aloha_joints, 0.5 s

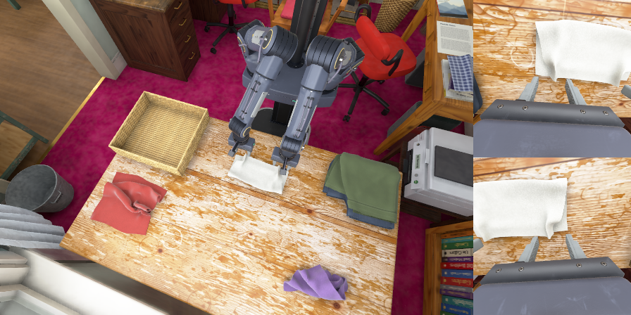R joints -42 69 -51 96 48 42 -22, 486 -111 844, 0 4 -100, -4 -100 -4, 55. L joints -33 63 -31 92 17 36 0, 496 82 842, 0 -3 -100, -3 -100 3, 55. Torso joints 565. Base. Camera 935 57 1837, -38 -17 -91, -33 94 -4
[-0.576, 1.099, -0.547, 1.606, 0.301, 0.622, -0.008, 0.50, -0.739, 1.212, -0.888, 1.681, 0.829, 0.725, -0.386, 0.50, 0.565, 0.000, 0.000, 0.000]

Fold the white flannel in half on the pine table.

[-0.573, 1.015, -0.591, 1.641, 0.266, 0.661, -0.022, 0.52, -0.759, 1.069, -0.955, 1.823, 0.751, 0.713, -0.472, 0.54, 0.564, 0.000, 0.000, 0.000]
